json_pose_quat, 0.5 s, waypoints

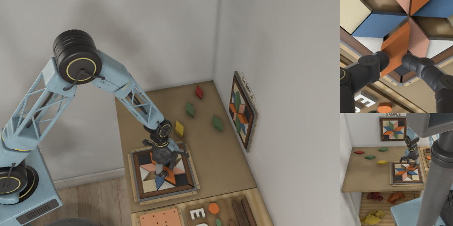R 614 -119 84, 5 -13 -99, 90 43 -1, 17, tips 0 -22 176, 30 102 172, 0 18 178, -30 103 173. Base. Camera 255 -829 1376, 31 58 -76, 86 -51 -4
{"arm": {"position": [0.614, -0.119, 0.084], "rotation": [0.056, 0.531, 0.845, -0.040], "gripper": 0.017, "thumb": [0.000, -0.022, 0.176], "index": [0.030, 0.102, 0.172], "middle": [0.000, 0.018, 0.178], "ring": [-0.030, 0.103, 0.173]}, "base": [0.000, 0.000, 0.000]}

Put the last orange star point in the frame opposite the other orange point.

{"arm": {"position": [0.615, -0.119, 0.078], "rotation": [0.056, 0.527, 0.847, -0.040], "gripper": 0.001, "thumb": [0.000, -0.019, 0.175], "middle": [0.000, 0.012, 0.176], "ring": [-0.030, 0.102, 0.173]}}
